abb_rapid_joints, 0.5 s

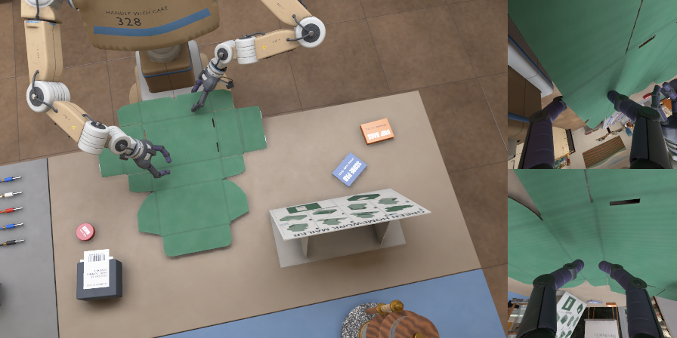R joints 63 14 -60 68 -72 -18 -39, 469 -45 62, 12 48 -87, -97 25 1, 22, tips 0 -21 147, 0 18 146. L joints 60 46 -102 136 -27 -43 -48, 253 77 59, 25 -59 -76, 94 -4 34, 45, tips 0 31 146, 0 -30 146. Torso joints 481. Base. Camera 1040 119 1545, -32 7 -94, 20 98 1
T_ROB_R: MoveAbsJ [62.6,14.2,-59.7,68.2,-72.1,-17.5,-38.5], vmax, fine, tool0;
T_ROB_R: g_MoveTo 22.2;
T_ROB_R: Set_thumb [0.0,-21.2,146.9];
T_ROB_R: Set_index [0.0,17.6,146.3];
T_ROB_L: MoveAbsJ [59.6,45.8,-101.8,136.0,-26.8,-43.1,-47.6], vmax, fine, tool0;
T_ROB_L: g_MoveTo 44.8;
T_ROB_L: Set_thumb [0.0,31.4,146.4];
T_ROB_L: Set_index [0.0,-30.0,146.2];
Set_torso [481.3];
Set_base [0.0,0.0,0.0];

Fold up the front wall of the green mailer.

T_ROB_R: MoveAbsJ [66.6,10.5,-72.7,67.1,-70.8,-10.7,-43.9], vmax, fine, tool0;
T_ROB_R: g_MoveTo 19.5;
T_ROB_R: Set_thumb [0.0,-18.3,146.3];
T_ROB_R: Set_index [0.0,17.2,146.3];
T_ROB_L: MoveAbsJ [47.9,47.5,-102.5,128.8,-9.6,-40.1,-71.4], vmax, fine, tool0;
T_ROB_L: g_MoveTo 45.2;
T_ROB_L: Set_thumb [0.0,32.2,145.8];
Set_base [-0.1,0.0,0.0];
